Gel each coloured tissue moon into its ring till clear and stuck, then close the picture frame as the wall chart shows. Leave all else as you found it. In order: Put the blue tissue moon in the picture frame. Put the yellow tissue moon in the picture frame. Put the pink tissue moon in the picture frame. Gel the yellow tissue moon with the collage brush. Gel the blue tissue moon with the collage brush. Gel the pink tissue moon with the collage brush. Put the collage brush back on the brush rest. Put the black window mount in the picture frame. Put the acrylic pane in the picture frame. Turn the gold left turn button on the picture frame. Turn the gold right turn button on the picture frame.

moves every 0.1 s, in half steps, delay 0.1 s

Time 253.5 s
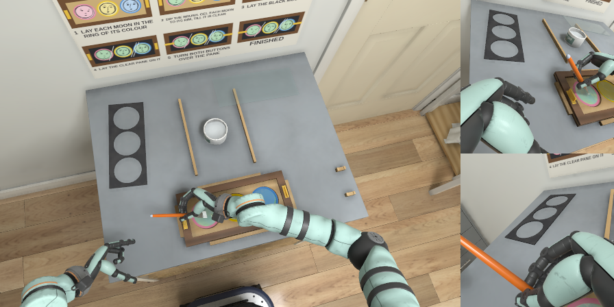C568 R478725295424551460463516591002t511519606i517533595m505534592e589698266 L451713264584554495519461410061t513511603i513411604m505463563e391669177

R506500495
R506498495
R507498496
hold
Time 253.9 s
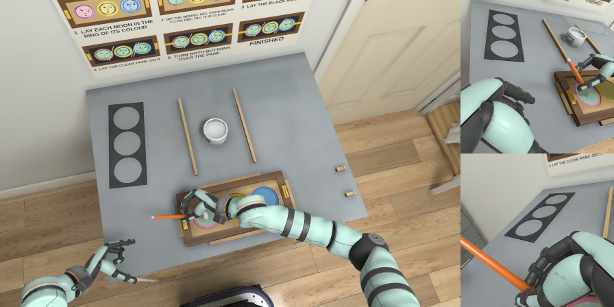C568 R479726295424551460463516591002t511519606i517533595m505534592e590698265 L451713264584554495519461410061t513511603i513411604m505463563e391669177

R504496498500498500500
R504492498
R504486500
R509476500
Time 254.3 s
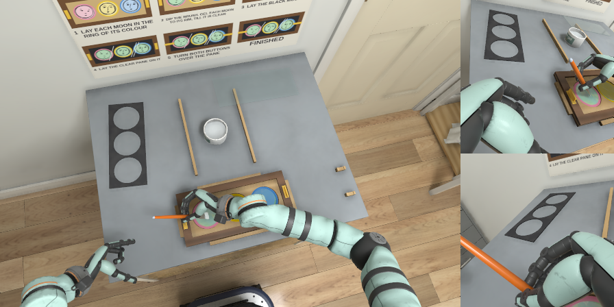C568 R479725295424551459462517591002t511519606i517533595m505534592e591697266 L451713264584554495519461410061t513511603i513411604m505463563e391669177

R513470500
R513472500
R512478501
R506486499
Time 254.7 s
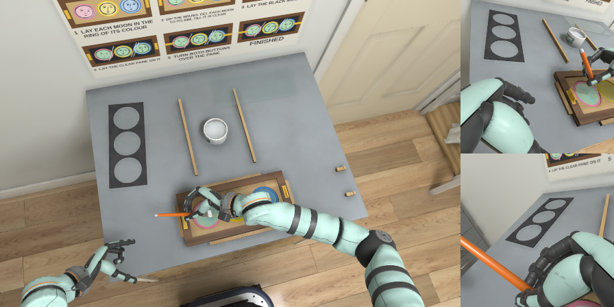C568 R481720295424551459462516591002t511519606i517533595m505534592e594695267 L451713264584554495519461410061t513511603i513411604m505463563e391669177

R502492499
hold
hold
hold
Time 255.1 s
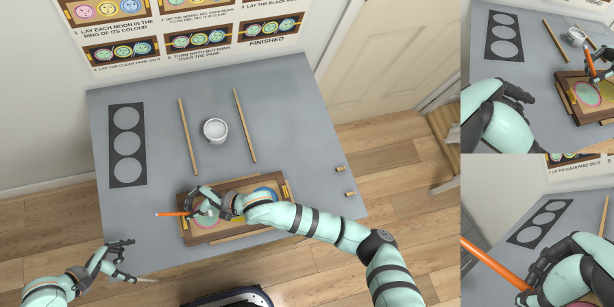C568 R481719295424551459462517591002t511519606i517533595m505534592e594695267 L451713264584554495519461410061t513511603i513411604m505463563e391669177

hold
hold
hold
hold
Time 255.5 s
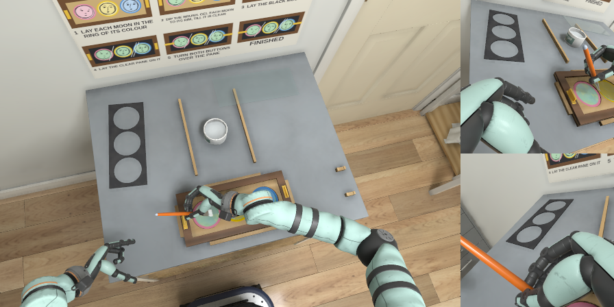C568 R481719295424551459462517591002t511519606i517533595m505534592e594695267 L451713264584554495519461410061t513511603i513411604m505463563e391669177

hold
hold
hold
hold
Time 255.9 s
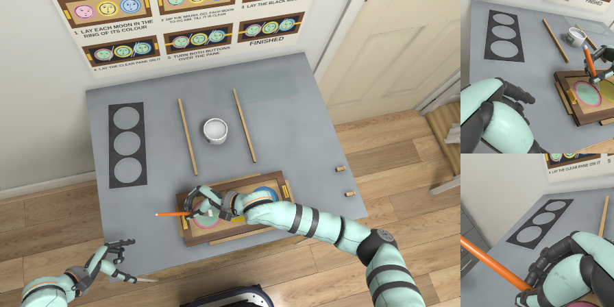C568 R481719295424551459462517591002t511519606i517533595m505534592e594695267 L451713264584554495519461410061t513511603i513411604m505463563e391669177

hold
hold
hold
hold
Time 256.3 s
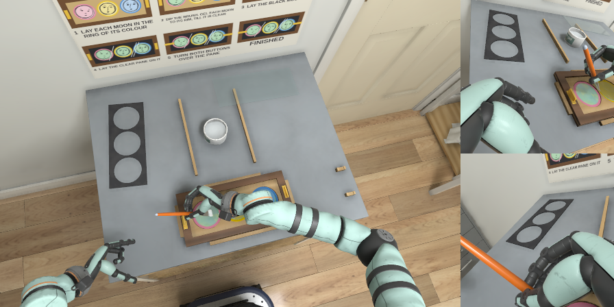C568 R481719295424551459462517591002t511519606i517533595m505534592e594695267 L451713264584554495519461410061t513511603i513411604m505463563e391669177

hold
hold
hold
hold
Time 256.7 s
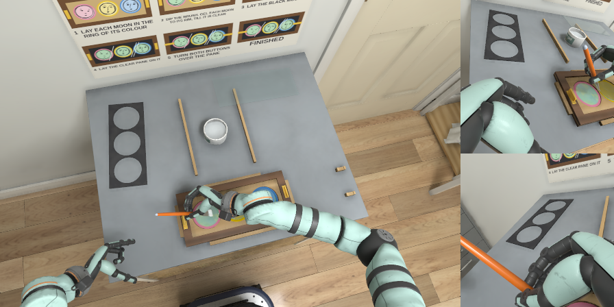C568 R481719295424551459462517591002t511519606i517533595m505534592e594695267 L451713264584554495519461410061t513511603i513411604m505463563e391669177

hold
hold
hold
hold
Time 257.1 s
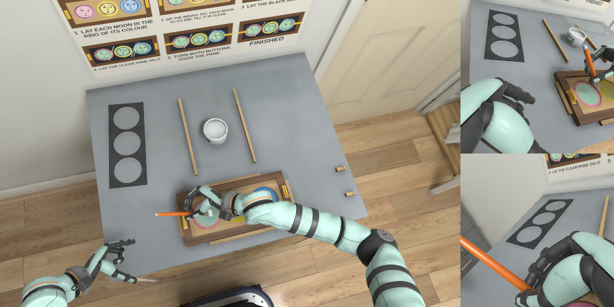C568 R481719295424551459462517591002t511519606i517533595m505534592e594695267 L451713264584554495519461410061t513511603i513411604m505463563e391669177

hold
hold
hold
hold
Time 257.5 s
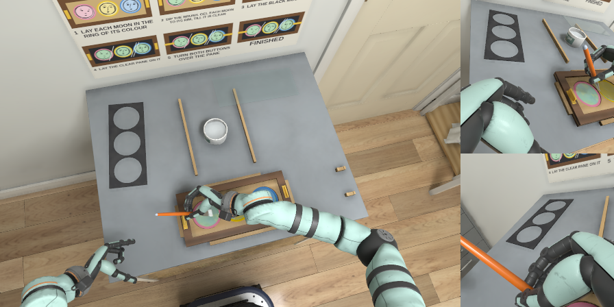C568 R481719295424551459462517591002t511519606i517533595m505534592e594695267 L451713264584554495519461410061t513511603i513411604m505463563e391669177

hold
hold
R528498506
R555498513
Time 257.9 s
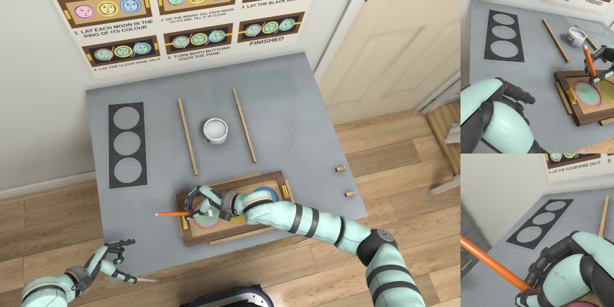C568 R484719296424551459462517591002t511519606i517533595m505534592e596694267 L451714264584554495519461410061t513511603i513411604m505463563e391669177

R573496517500500500500
R581498520
R561512514
R533524508
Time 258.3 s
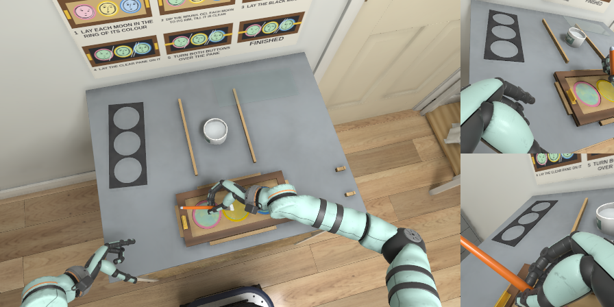C568 R499720300424551459462517591002t511519606i517533595m505534592e608689266 L451713264584554495519461410061t513511603i513411604m505463563e391669177

R513524503
R504520498
R501514497
R496506497
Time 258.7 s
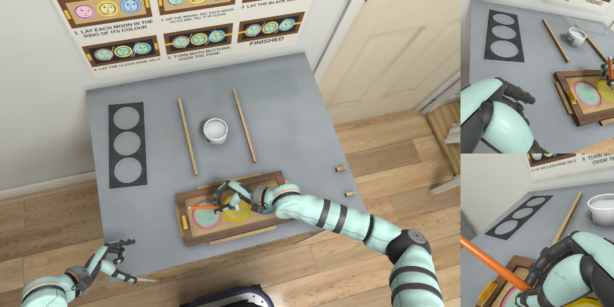C568 R500726300424551459462517591002t511519606i517533595m505534592e609690266 L451713264584554495519461410061t513511603i513411604m505463563e391669177

R488500495
R481498494
R477498494
R473498491
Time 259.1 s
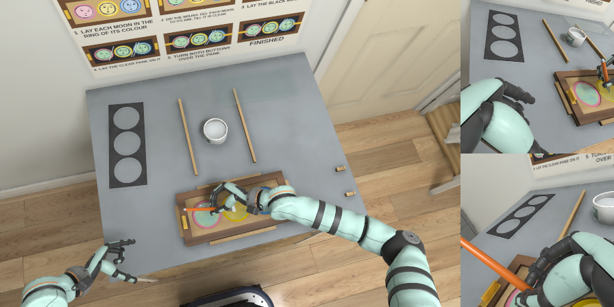C568 R497726300424551459462517591002t511519606i517533595m505534592e607691266 L451713264584554495519461410061t513511603i513411604m505463563e391669177

R476494492
R483490493500502500500
R491482496
R504476498
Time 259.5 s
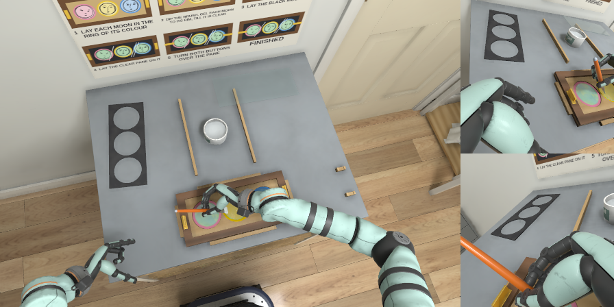C568 R492724298424551460463517591002t511519606i517533595m505534592e602694266 L451713264584554495519461410061t513511603i513411604m505463563e391669177

R525482505
R540494509
R539506507
R530514505
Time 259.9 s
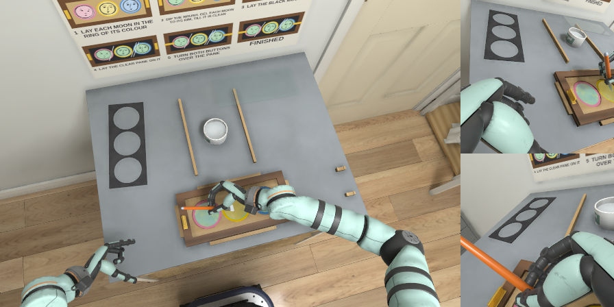C568 R497723300424551460463517591002t511519606i517533595m505534592e606691266 L451713264584554495519461410061t513511603i513411604m505463563e391669177

R524510504
R524504504
R526500503
R526498503
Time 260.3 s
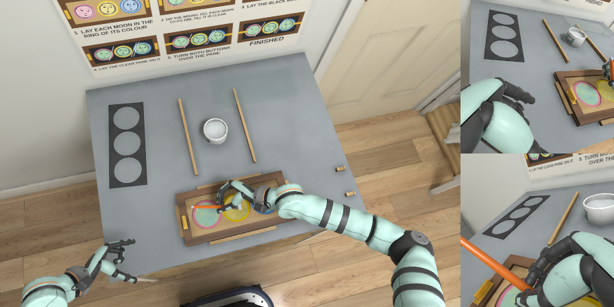C568 R504725301424551460463517591002t511519606i517533595m505534592e611688265 L451713264584554495519461410061t513511603i513411604m505463563e391669177

R519500502
R510502502
R494500496
R480498492
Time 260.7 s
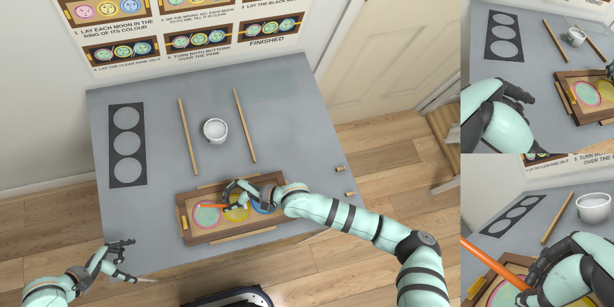C568 R506726302424551460463517591002t511519606i517533595m505534592e613687265 L451713264584554495519461410061t513511603i513411604m505463563e391669177

R473496491
R474496493
R479496493
R484492495
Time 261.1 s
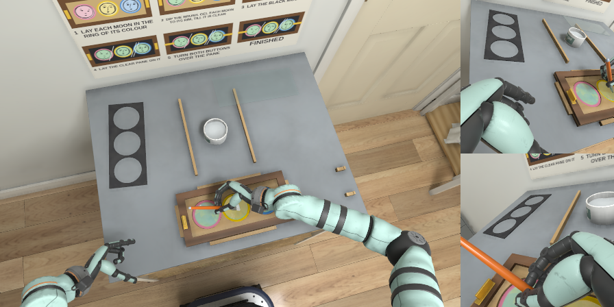C568 R500726300424551460463517591002t511519606i517533595m505534592e609690265 L451713264584554495519461410061t513511603i513411604m505463563e391669177

R494482496
R502476499
R507490505
R510508511
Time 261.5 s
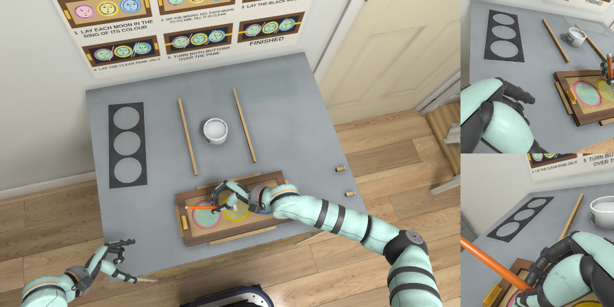C568 R499723301424551460463517591002t511519606i517533595m505534592e608690266 L451713264584554495519461410061t513511603i513411604m505463563e391669177

R515510513
R521506512
R524500513
R521498512
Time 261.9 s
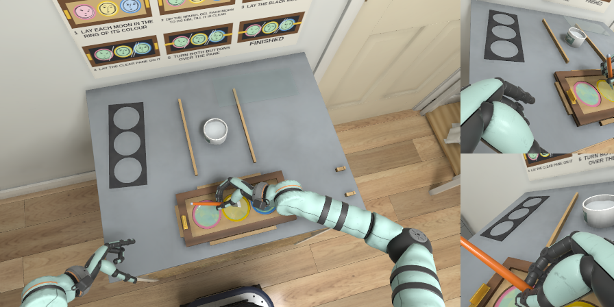C568 R503725304424551460463517591002t511519606i517533595m505534592e610688267 L451713264584554495519461410061t513511603i513411604m505463563e391669177

R512500505
R500502500
R487500495
R476498492
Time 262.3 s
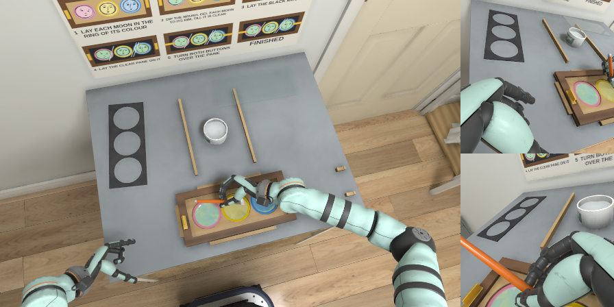C568 R503726305424551460463517591002t511519606i517533595m505534592e609688267 L451713264584554495519461410061t513511603i513411604m505463563e391669177

R471498492
R471498492
R471496492
R471496492
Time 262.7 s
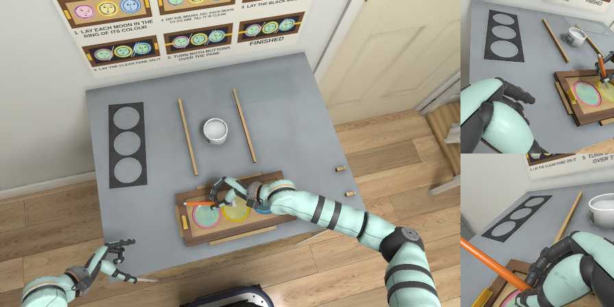C568 R496726303424551460463517591002t511519606i517533595m505534592e604690267 L451713264584554495519461410061t513511603i513411604m505463563e391669177

R476494492
R483490493
R491482496
R499474498
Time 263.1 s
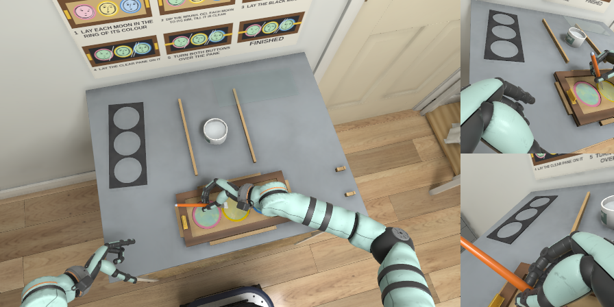C568 R492724302424551460463517591002t511519606i517533595m505534592e601692268 L451713264584554495519461410061t513511603i513411604m505463563e391669177

R504480498
hold
hold
hold
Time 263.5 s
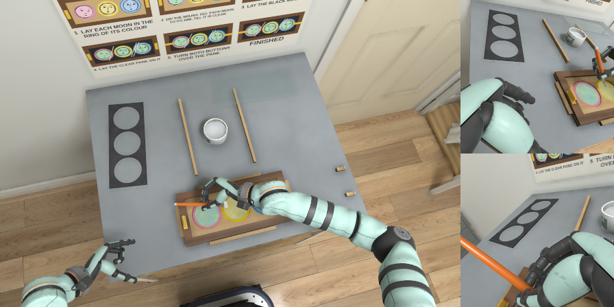C568 R492722302424551460463517591002t511519606i517533595m505534592e602691268 L451713264584554495519461410061t513511603i513411604m505463563e391669177

hold
hold
R505498497
R523498488
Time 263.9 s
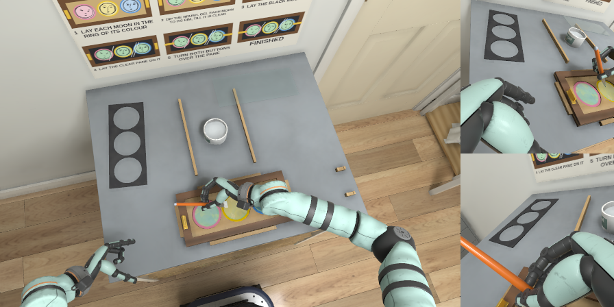C568 R492722302424551460463517591002t511519606i517533595m505534592e602691268 L451713264584554495519461410061t513511603i513411604m505463563e391669177

R539500480500498500500
R540508482
R533514490
R527510496
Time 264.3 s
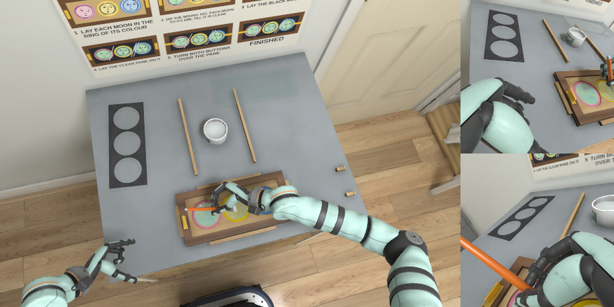C568 R499724299424551459462517591002t511519606i517533595m505534592e608691265 L451713264584554495519461410061t513511603i513411604m505463563e391669177

R525504496
R527500496
R525498496
R513500496
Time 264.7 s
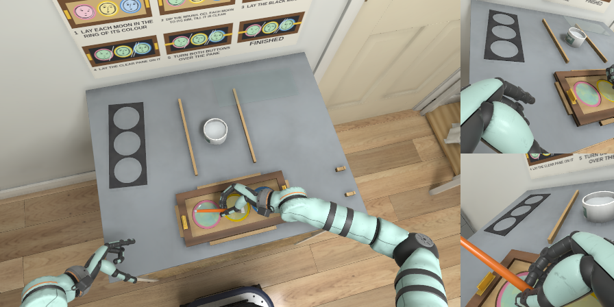C568 R505726299425551459462517591002t511519606i517533595m505534592e614689264 L451713264584554495519461410061t513511603i513411604m505463563e391669177

R500502496
R486500494
R476498492
R471498492
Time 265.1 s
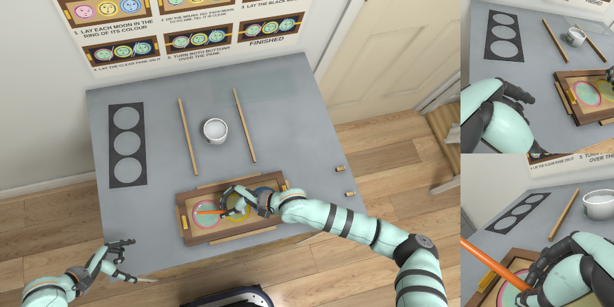C568 R503726298425551459462517591002t511519606i517533595m505534592e611690263 L451713264584554495519461410061t513511603i513411604m505463563e391669177

R471496490
R472496489
R473496491
R477496494
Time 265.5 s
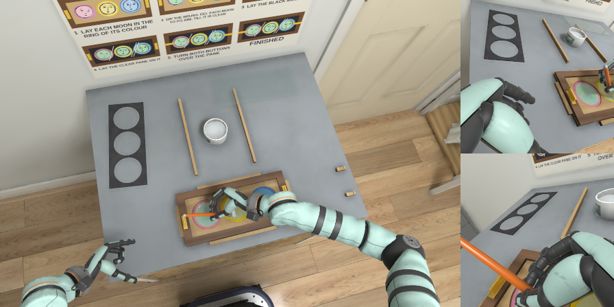C568 R497726296425551459462517591002t511519606i517533595m505534592e607693263 L451713264584554495519461410061t513511603i513411604m505463563e391669177

R482492495
R492482497
R501474497
R503480496
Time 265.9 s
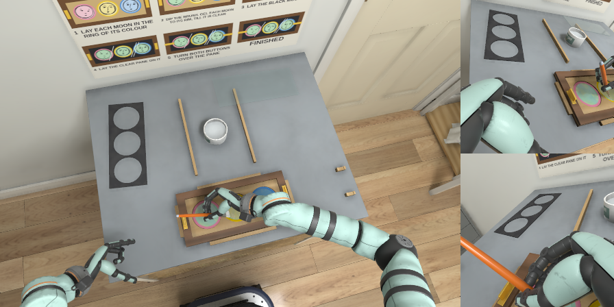C568 R494723295425551459462517591002t511519606i517533595m505534592e604694264 L451713264584554495519461410061t513511603i513411604m505463563e391669177

hold
hold
hold
hold
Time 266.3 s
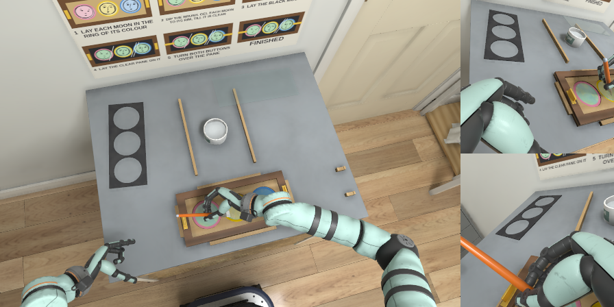C568 R493722295425551459462517591002t511519606i517533595m505534592e604694264 L451713264584554495519461410061t513511603i513411604m505463563e391669177

hold
hold
hold
hold
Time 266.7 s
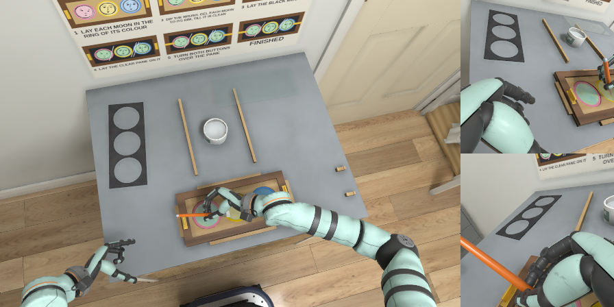C568 R494722295425551459462517591002t511519606i517533595m505534592e604694264 L451713264584554495519461410061t513511603i513411604m505463563e391669177

hold
hold
hold
hold
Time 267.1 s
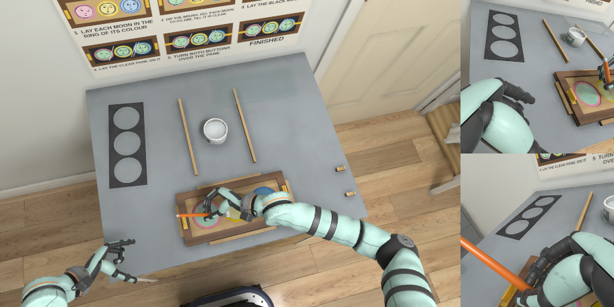C568 R494722295425551459462517591002t511519606i517533595m505534592e604694264 L451713264584554495519461410061t513511603i513411604m505463563e391669177

hold
hold
hold
hold
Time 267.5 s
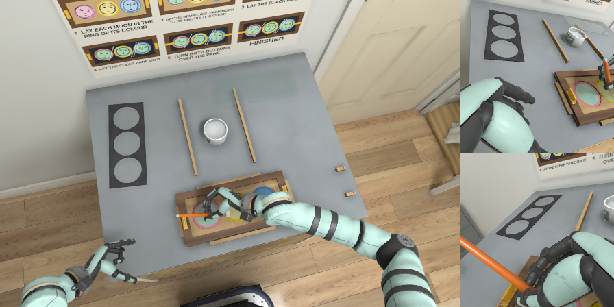C568 R494722295425551459462517591002t511519606i517533595m505534592e604694264 L451713264584554495519461410061t513511603i513411604m505463563e391669177

hold
hold
R501482506
R500464518
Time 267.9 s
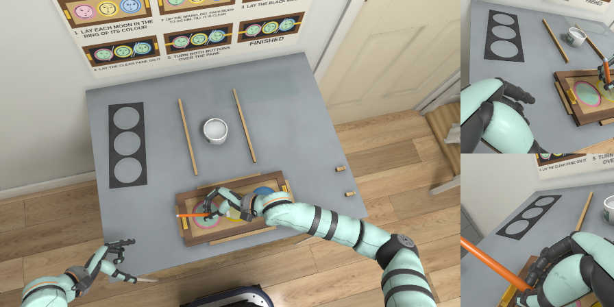C568 R493721296425551459462517591002t511519606i517533595m505534592e604693265 L451713264584554495519461410061t513511603i513411604m505463563e391669177

R500452531503502501500
R498446546503504501500
R494458565507508501500
R494476581514514502500
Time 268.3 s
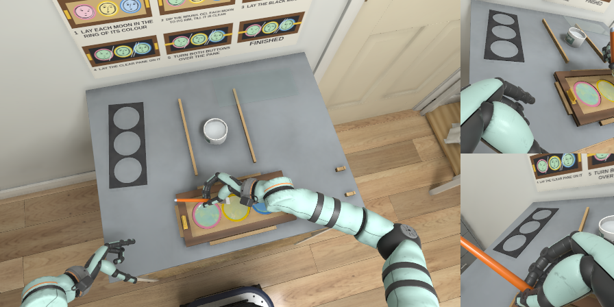C568 R492712307423552463465514593002t511519606i517533595m505534592e602687271 L451713264584554495519461410061t513511603i513411604m505463563e391669177

R493486589516516501500
R493490593518518500500
R492492591519518502500
R492494591519518502500
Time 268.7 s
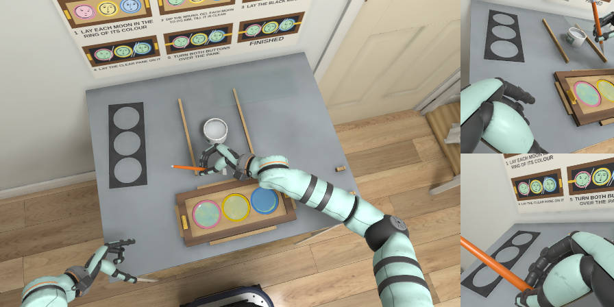C568 R490710328419555479476502597002t511519606i517533595m505534592e594686274 L451713264584554495519461410061t513511603i513411604m505463563e391669177

R493494593519518502500e449488519
R493494593518518500500e445484519
R493494589518518500500e439484517
R493498580516518501500e437480513
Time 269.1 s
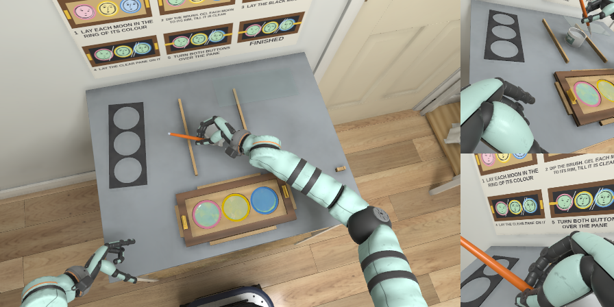C568 R488709349417556497489489599002t511519606i517533595m505534592e583682279 L451714264584554495519461410061t513511603i513411604m505463563e391669177

R494512559512514501500e443482511
R496528538509508500500
R500540518
R503544505
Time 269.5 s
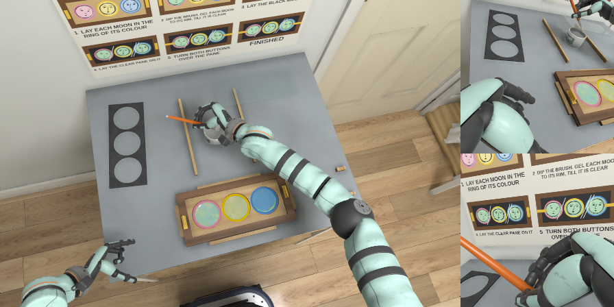C568 R486715359417555505494483598002t511519606i517533595m505534592e573677282 L451714264584554495519461410061t513511603i513411604m505463563e391669177

R503538501e467472510
R504526500502502499500e470476508
R503512496500502500500e482486504
hold
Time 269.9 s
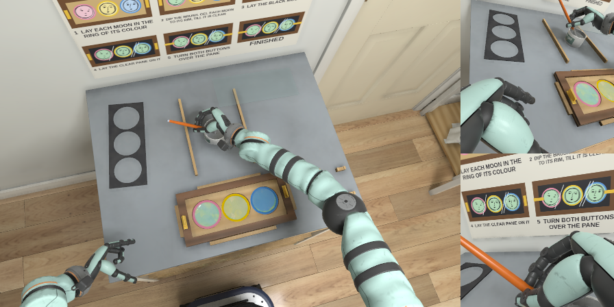C568 R487721360417555506496482598002t511519606i517533595m505534592e568672283 L451714264584554495519461410061t513511603i513411604m505463563e391669177

hold
hold
hold
R503496496
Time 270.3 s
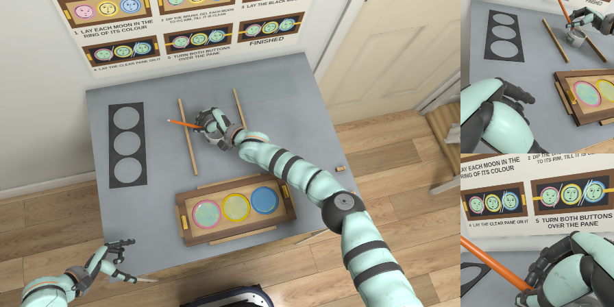C568 R487722360417555506496483598002t511519606i517533595m505534592e568672283 L451713264584554495519461410061t513511603i513411604m505463563e391669177

hold
hold
hold
hold
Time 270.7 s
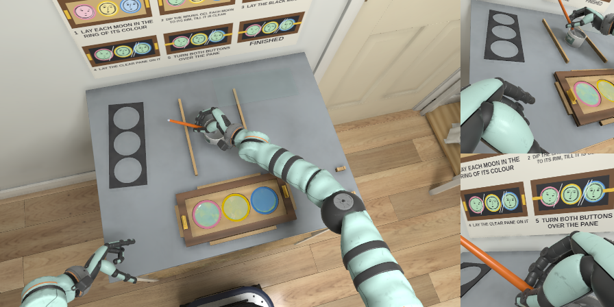C568 R487722360417555506496483598002t511519606i517533595m505534592e568672283 L451713264584554495519461410061t513511603i513411604m505463563e391669177

hold
hold
hold
hold
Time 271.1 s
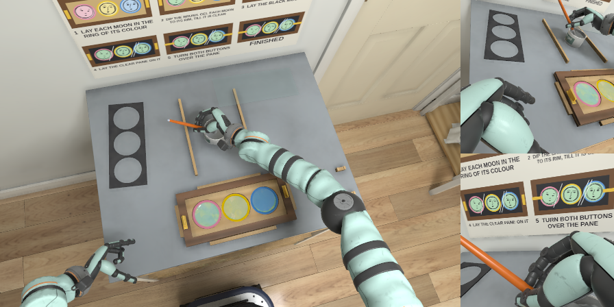C568 R487722360417555506496483598002t511519606i517533595m505534592e568672283 L451713264584554495519461410061t513511603i513411604m505463563e391669177

hold
hold
hold
hold
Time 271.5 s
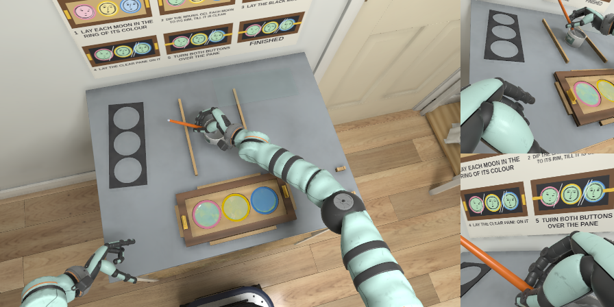C568 R487722360417555506496483598002t511519606i517533595m505534592e568672283 L451713264584554495519461410061t513511603i513411604m505463563e391669177

hold
hold
hold
R501480493e515514495
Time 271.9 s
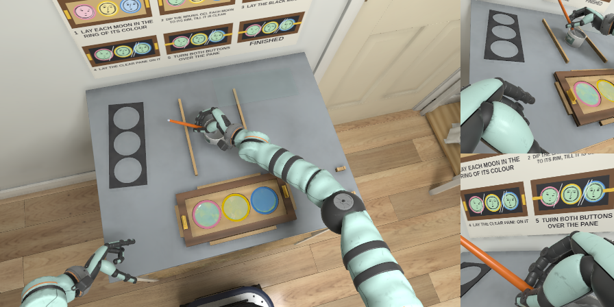C568 R487722360417555506496483598002t511519606i517533595m505534592e568672283 L451713264584554495519461410061t513511603i513411604m505463563e391669177

R500462491500498500500e527542482
R505450493e528548479
R511442495500500500500
R510452484491494500500
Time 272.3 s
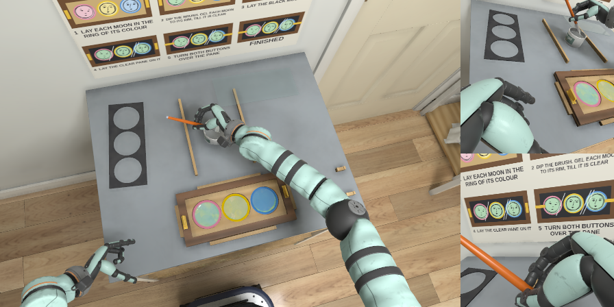C568 R487712359417556505495483598002t511519606i517533595m505534592e574680280 L451713264584554495519461410061t513511603i513411604m505463563e391669177

R507472470482484500500e531476513
R507486461478478500500
R508492458478476500500
R507496456478474500500
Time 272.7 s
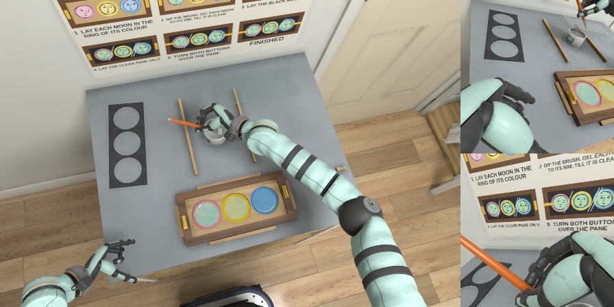C568 R488709351419556485481498598002t511519606i517533595m505534592e580676282 L451713264584554495519461410061t513511603i513411604m505463563e391669177

R509498455476476501500
R512500447478478500500
R515504437479480499500
R522510427487486500500
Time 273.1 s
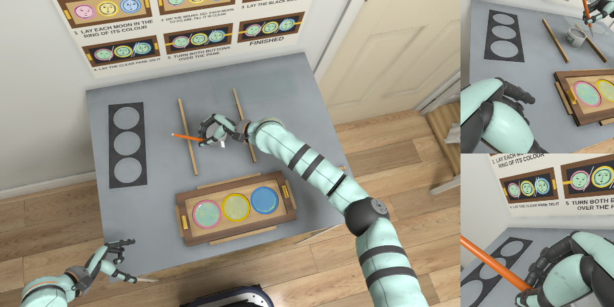C568 R491710339423553464466514593002t511519606i517533595m505534592e585678281 L451714264584554495519461410061t513511603i513411604m505463563e391669177

R525514416494492501500e565510483
R528518412e569504481
R528520412e565506479
R527520411e559510475
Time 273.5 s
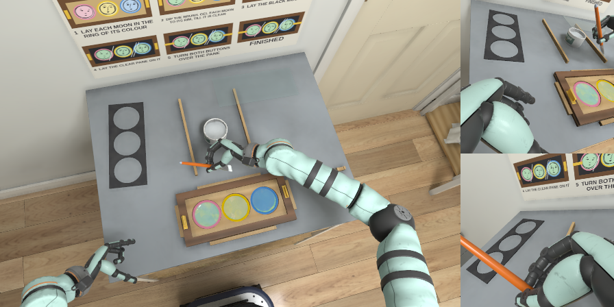C568 R496713323424552460463516592002t511519606i517533595m505534592e596679278 L451713264584554495519461410061t513511603i513411604m505463563e392669177

R528520412e554514469
R524520419
R520522428
R514524453
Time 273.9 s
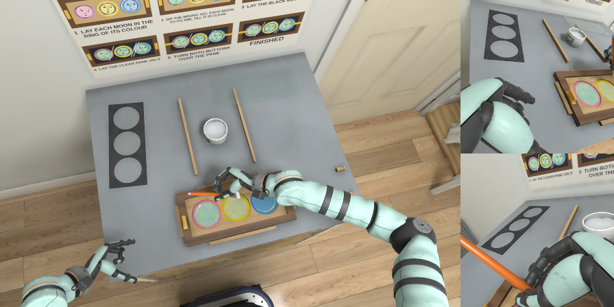C568 R501719304424552460463516591002t511519606i517533595m505534592e610684269 L451713264584554495519461410061t513511603i513411604m505463563e392669177

R508524476
R502514490
R501504497
R501498497
